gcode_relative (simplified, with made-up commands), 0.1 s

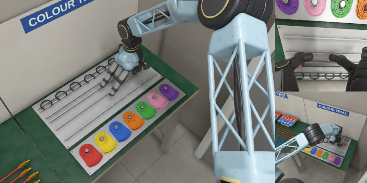R 772 -265 37, -1 3 -100, -14 99 3, 45, tips 0 -35 158, 30 124 157, 0 33 160, -30 125 157. Camera 187 172 951, 44 -38 -81, -58 -81 6

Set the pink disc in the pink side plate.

G91 G1 X15.0 Y-15.7 Z-0.4 A0.0 B0.0 C0.0 S44.6
